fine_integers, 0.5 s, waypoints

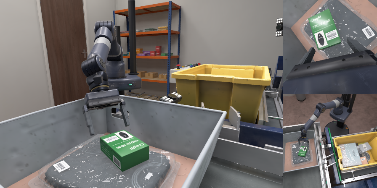R 819 -76 121, 54 19 -82, 33 -94 0, 110. Camera 1364 -86 364, -95 20 -24, 21 98 -2
81855,-7596,12123,-28653,-4900,-8996,11000

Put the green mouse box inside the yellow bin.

81605,-6953,12085,-28425,-5853,-8578,11000
